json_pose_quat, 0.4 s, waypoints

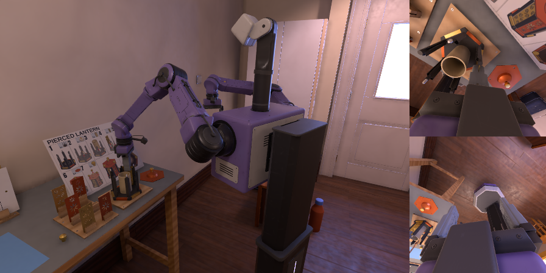R 488 -160 267, 0 0 -100, -48 -88 0, 94. L 527 333 111, 0 0 -100, 77 -64 0, 1. Base. Camera -436 672 607, 72 -61 -33, -64 -77 1
{"right": {"position": [0.488, -0.160, 0.267], "rotation": [0.000, 0.969, -0.248, 0.000], "gripper": 0.094}, "left": {"position": [0.527, 0.333, 0.111], "rotation": [0.001, -0.905, -0.426, 0.002], "gripper": 0.001}, "base": [0.000, 0.000, 0.000]}

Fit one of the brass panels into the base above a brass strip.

{"right": {"position": [0.488, -0.159, 0.267]}, "left": {"position": [0.527, 0.333, 0.110], "rotation": [0.001, -0.905, -0.426, 0.001], "gripper": 0.016}}
